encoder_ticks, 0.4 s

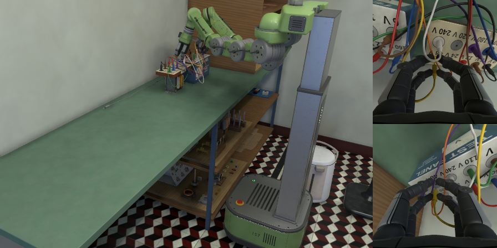R joints 7 26 68 34 111 146 48, 641 -316 183, 23 -21 -95, 49 87 -7, 3, tips 18 -9 146, 18 10 147, -18 10 147, -18 -11 147. L joints -31 77 -4 46 118 133 77, 689 -104 187, 29 8 -95, -18 98 3, 3, tips 18 10 147, 18 -9 146, -18 -11 147, -18 10 147. Torso joints 587. Base. Camera -301 1700 742, 41 -80 -44, -88 -47 3
2133,2340,2817,2438,3308,3708,2590,3,18,-9,146,18,10,147,-18,10,147,-18,-11,147,1695,2922,1999,2566,3389,3561,2930,3,18,10,147,18,-9,146,-18,-11,147,-18,10,147,587,0,0,2048

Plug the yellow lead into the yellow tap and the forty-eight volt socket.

2131,2330,2800,2458,3316,3693,2603,3,18,-9,146,18,10,147,-18,-24,125,-18,23,126,1696,2906,1998,2578,3398,3548,2939,3,18,9,147,18,-9,146,-18,20,129,-18,-21,128,587,0,0,2048
